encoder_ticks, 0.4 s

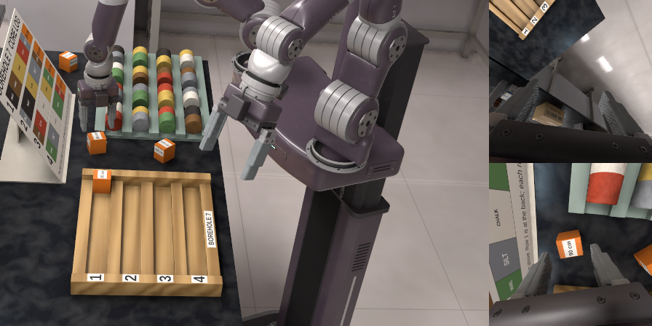R joints 29 55 5 105 1 15 -117, 399 -377 934, 0 1 -100, -100 6 0, 61. L joints 19 -17 17 115 0 42 0, 379 296 1294, 37 13 -92, -32 95 0, 94. Torso joints 849. Base. Camera 922 1259 2080, -42 -70 -58, -89 43 13
2379,2679,2101,3248,2061,2214,721,61,2264,1856,2240,3357,2049,2523,2046,94,849,0,0,2048

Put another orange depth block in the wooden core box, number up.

2377,2696,2104,3234,2045,2205,738,61,2263,1857,2240,3357,2048,2523,2048,94,849,0,0,2048
